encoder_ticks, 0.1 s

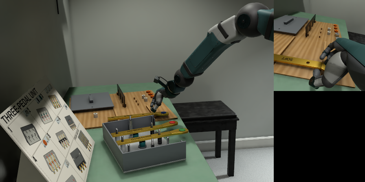R joints -32 69 64 -2 48, 706 441 830, 5 56 -83, 100 -9 0, 19, tips 16 22 106, 17 70 107, 6 43 74. Torso joints 640. Base. Camera -539 577 1261, 96 -6 -27, -8 -100 -4
1687,2832,2780,2029,2599,19,16,22,106,17,70,107,6,43,74,640,0,0,2048

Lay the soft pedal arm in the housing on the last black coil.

1684,2843,2762,2036,2601,20,17,22,107,17,72,108,6,43,74,640,0,0,2048
